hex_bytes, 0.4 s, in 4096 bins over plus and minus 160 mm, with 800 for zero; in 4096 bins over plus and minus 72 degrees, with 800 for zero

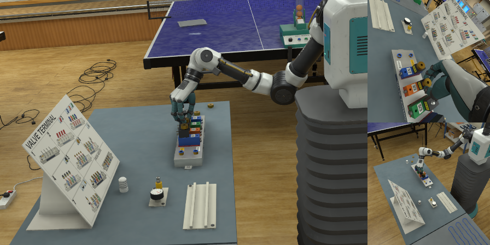R -52 684 1795, -1 100 0, -76 -1 -64, 16, tips 11 31 123, 25 62 125, 5 63 125, -10 40 61, -21 39 56. Base. Camera 795, -3 36 93, 100 9 0

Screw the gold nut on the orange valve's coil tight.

81080C7FA7FC805C32FEC81C8097FA8008008008008008008028057E07F48077E4800800800
